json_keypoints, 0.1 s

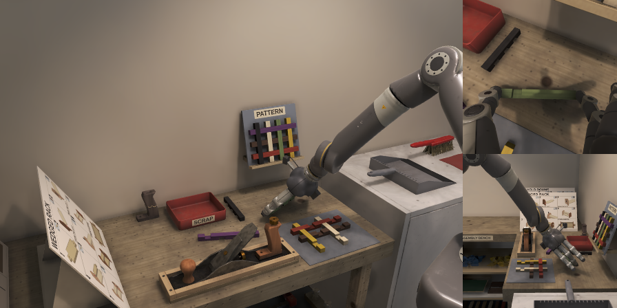R 724 -167 46, 60 -1 -80, 1 -100 3, 143, tips 0 -86 176, 30 126 155, 0 81 179, -30 122 159. Base. Camera -20 894 793, 62 -67 -41, -73 -69 1
{"arm": {"points": [651.8, -165.8, 141.8, 722.3, -85.6, 43.5, 724.7, -248.8, 47.7], "thumb": [0.0, -85.6, 176.3], "index": [30.3, 126.4, 155.1], "middle": [0.0, 80.9, 178.6], "ring": [-30.3, 122.5, 159.0]}, "base": [0.0, 0.0, 0.000]}

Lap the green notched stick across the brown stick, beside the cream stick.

{"arm": {"points": [619.2, -176.6, 156.8, 669.3, -88.6, 58.5, 708.1, -231.8, 62.2], "thumb": [0.0, -58.3, 181.0], "index": [30.3, 126.5, 155.0], "middle": [0.0, 39.1, 181.6], "ring": [-30.3, 126.2, 155.3]}, "base": [0.0, 0.0, 0.001]}
